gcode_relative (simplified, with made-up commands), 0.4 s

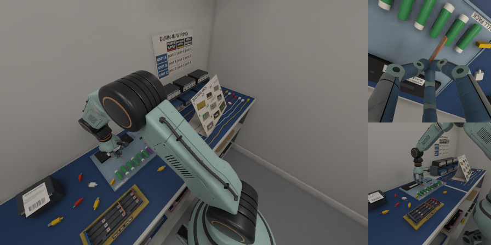R 530 121 88, 1 -1 -100, -2 100 -1, 0, tips 0 -10 147, 6 4 146, -6 4 146. Base. Camera 26 149 680, 47 -53 -70, -75 -66 0

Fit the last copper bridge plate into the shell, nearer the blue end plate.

G91 G1 X-87.2 Y84.9 Z-1.1 A-0.2 B0.2 C-0.5 S0.0
